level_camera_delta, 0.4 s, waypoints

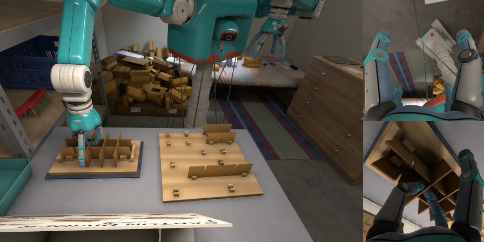R -244 416 424, 0 100 1, 99 0 10, 0, tips 0 -6 122, 76 0 122, 0 5 123, -83 0 119. L 351 187 763, 0 100 0, -75 0 -67, 126, tips 0 73 123, 73 0 123, 0 -73 123, -73 0 123. Base. Camera 486, 5 58 81, 100 -9 0

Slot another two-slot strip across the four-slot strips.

R500506500t500508495i500500500m500488493r498500499 L500500500 B500500500
